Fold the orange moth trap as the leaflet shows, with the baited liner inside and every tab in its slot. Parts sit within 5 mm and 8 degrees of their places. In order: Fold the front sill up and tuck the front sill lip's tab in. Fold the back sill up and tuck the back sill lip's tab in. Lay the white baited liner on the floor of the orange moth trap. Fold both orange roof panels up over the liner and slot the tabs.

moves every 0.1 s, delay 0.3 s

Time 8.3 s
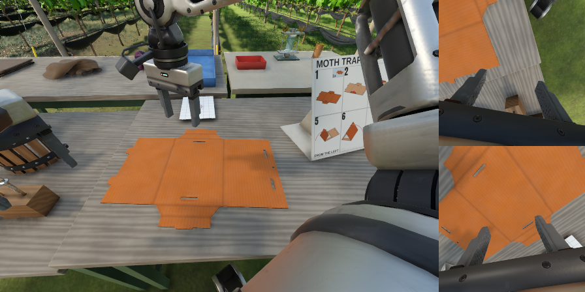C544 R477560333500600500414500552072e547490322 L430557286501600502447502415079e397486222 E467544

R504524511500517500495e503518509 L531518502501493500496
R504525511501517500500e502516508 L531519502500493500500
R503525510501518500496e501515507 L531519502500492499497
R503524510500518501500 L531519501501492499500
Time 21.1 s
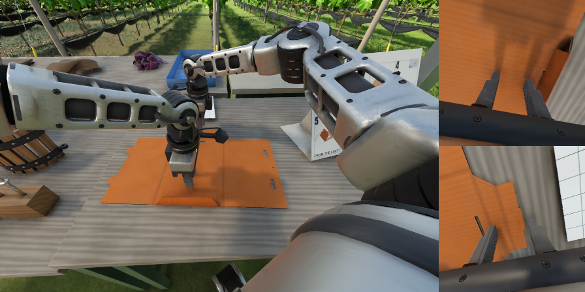C544 R483595371500600495504505600048e540522333 L481596314500600500496500400038e433511269 E467544

L500500499
L500499498e501495499
hold
hold
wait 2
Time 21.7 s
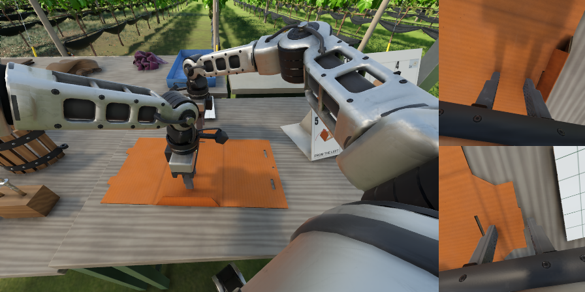C544 R483596371500600495504505600048e540522333 L481596314500600500497500400038e434510269 E467544

R499505500 L500505501
R497509500500499500500 L499510501
R498510500 L499512500
R499508499 L499512500e497511502
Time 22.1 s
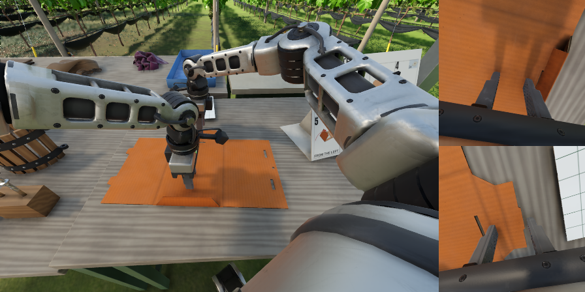C544 R483596371500600495504505600048e539522334 L481596314500600500496500400038e434511269 E467544

R500506498 L500512500e496513502
R500504497 L500516500500500500503e497514502
R500503497 L500517500500500500503
R500503497 L500517500499500500503
